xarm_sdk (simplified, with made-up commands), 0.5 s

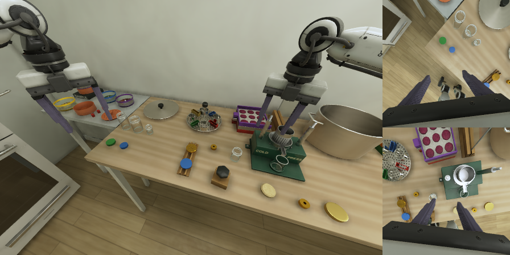R 492 -278 208, 0 0 -100, -57 -82 0, 68. L 480 332 237, 0 0 -100, 58 -82 0, 103. Base. Head 0 41. Camera 154 0 499, 75 0 -66, 0 -100 0
right.set_servo_cartesian([491.7, -278.4, 207.7, 179.9, -0.3, -34.5])
right.set_gripper_position(449)
left.set_servo_cartesian([480.1, 332.3, 237.2, -180.0, 0.1, 35.3])
left.set_gripper_position(681)
base.move(0.0, 0.0, 0.0)
head.move(0.0, 41.4)

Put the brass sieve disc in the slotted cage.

right.set_servo_cartesian([508.2, -166.3, 155.7, 180.0, 0.1, -24.0])
left.set_servo_cartesian([480.2, 332.3, 237.1, -180.0, 0.1, 35.3])
base.move(0.1, -0.1, 0.0)
